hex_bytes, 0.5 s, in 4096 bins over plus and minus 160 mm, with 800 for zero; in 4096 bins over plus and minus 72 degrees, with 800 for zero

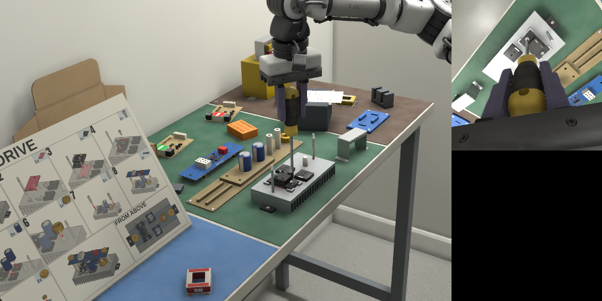R 96 491 1095, 0 100 0, -95 0 -32, 31. Base. Camera 697, -3 46 89, 100 7 0

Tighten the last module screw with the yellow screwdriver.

7F57DD8057FE7FD194CD3800800800
